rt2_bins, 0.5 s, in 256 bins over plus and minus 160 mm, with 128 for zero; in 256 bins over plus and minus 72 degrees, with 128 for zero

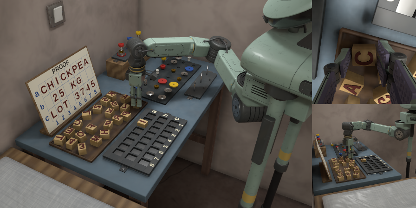R 695 95 43, 0 0 -100, -51 86 0, 40. Base. Camera -145 913 852, 54 -61 -58, -74 -68 2

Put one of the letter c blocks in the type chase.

0 128 128 124 128 128 128 194 128 128 128
